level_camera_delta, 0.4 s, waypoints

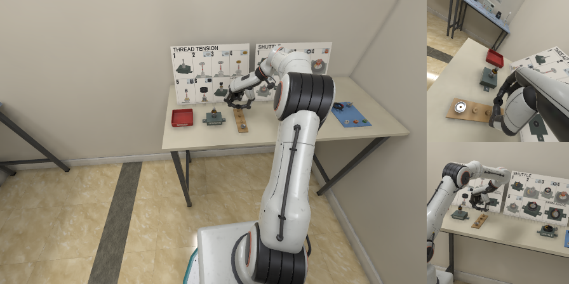R 125 578 710, -1 100 0, -97 -1 23, 9, tips 24 44 154, 25 85 156, 9 64 89, -14 60 80, -31 59 72. Camera 642, 0 77 64, 100 0 0

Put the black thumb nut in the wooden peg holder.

R516538502501510499491t501508497i501493497m500500501r500500500l501499501
